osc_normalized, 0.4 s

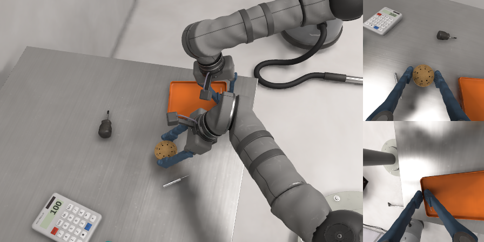R 623 -102 776, -23 -5 -97, 95 20 -23, 5. L 737 94 789, 64 9 -77, 14 -99 0, 59. Camera 527 516 1648, 19 -51 -84, -96 -26 -6

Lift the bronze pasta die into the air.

[-0.001, 0.000, 0.031, 0.000, 0.000, 0.000, 1.00, 0.000, 0.000, 0.000, 0.000, 0.000, 0.000, 0.21]
